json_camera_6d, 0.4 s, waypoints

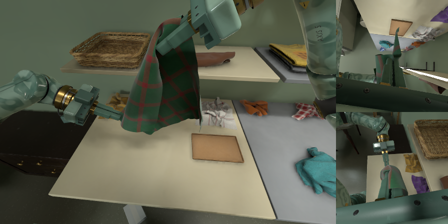R -7 -127 251, -75 29 59, 6 -86 51, 2. L -162 10 415, 87 35 35, 8 -79 60, 2. Base. Head 6 46. Camera 1408, 0 -70 -72
{"right": {"position": [-0.007, -0.127, 0.251], "rotation": [-0.656, -0.420, -0.628, 0.064, -0.859, 0.508], "gripper": 0.002}, "left": {"position": [-0.162, 0.010, 0.415], "rotation": [-0.490, 0.496, 0.717, 0.081, -0.793, 0.604], "gripper": 0.002}, "base": [0.000, 0.000, 0.000], "head": [0.101, 0.800]}

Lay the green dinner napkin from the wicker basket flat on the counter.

{"right": {"position": [-0.018, -0.137, 0.243], "rotation": [-0.685, -0.400, -0.610, 0.076, -0.871, 0.486], "gripper": 0.002}, "left": {"position": [-0.159, 0.019, 0.424], "rotation": [-0.437, 0.537, 0.721, 0.082, -0.775, 0.627], "gripper": 0.040}, "base": [0.000, 0.000, 0.000], "head": [0.101, 0.801]}
